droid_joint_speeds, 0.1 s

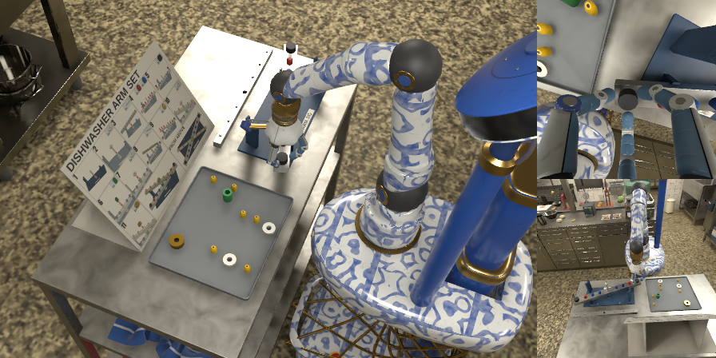R joints 44 4 33 132 -3 45 90, 361 -63 84, 0 0 -100, -15 -99 0, 37, tips 0 -26 146, 25 11 146, -21 15 146. Torso joints 525. Base. Camera 82 837 1360, 18 -53 -83, -93 -37 3

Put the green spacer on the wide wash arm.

[-0.17, 0.06, 0.10, -0.23, -0.04, 0.16, 0.21, 0.72, 0.000, 0.000, 0.000, 0.000, 0.000, 0.000, 0.000, 0.000, 0.000, 0.000, 0.000, 0.000, 0.00]
